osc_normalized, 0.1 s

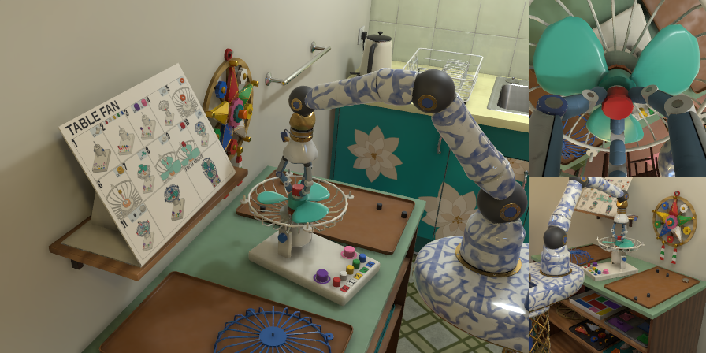R 567 41 232, 0 0 -100, -93 -36 0, 30, tips 0 -23 146, 19 11 147, -20 11 146. Base. Camera 95 1341 1007, 36 -81 -47, -91 -41 2

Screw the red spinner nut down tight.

[0.000, 0.000, 0.000, 0.000, -0.001, 0.030, 0.60, 0.000, -0.022, 0.009, 0.028, 0.013, 0.013, -0.029, 0.022, 0.013, 0.000, 0.000, 0.000]
